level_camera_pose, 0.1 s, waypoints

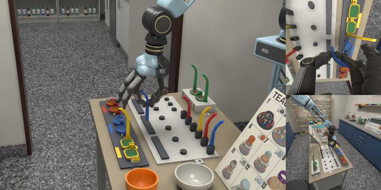R 31 510 1083, -8 100 -2, -97 -8 -24, 1, tips 0 -14 174, 30 94 176, 0 11 177, -30 98 175. Base. Camera 630, 1 41 91, 100 -3 0
R508627521492600498403492476001t500500500i500500500m500500500r500500500 B500500500

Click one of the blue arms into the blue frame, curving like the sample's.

R493630514493600498403493475000t500536476m500446457r500501500
